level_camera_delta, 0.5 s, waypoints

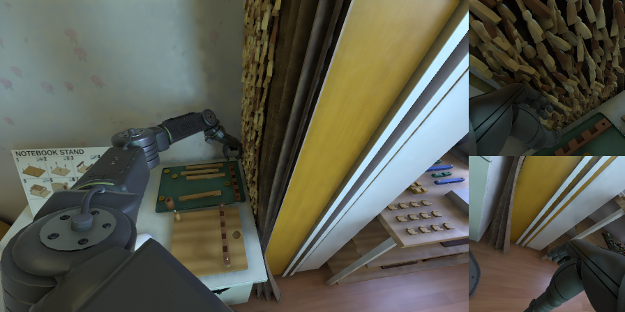R 313 862 -90, -3 100 -9, 31 9 95, 81, tips 13 -10 103, 18 89 104, 3 90 105, -11 90 102, -24 88 86. L -5 560 559, 4 98 -19, -99 1 -16, 26, tips 13 -18 104, 20 -60 105, 6 -55 104, -8 -34 55, -18 -33 50. Base. Head 35 45. Camera 1493, 0 70 71, 100 0 0

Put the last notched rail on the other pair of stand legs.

R501500503500500500500 L503503511499499502504t500500500i500500501m499493501r500500500l499500499 B500500500 E499500
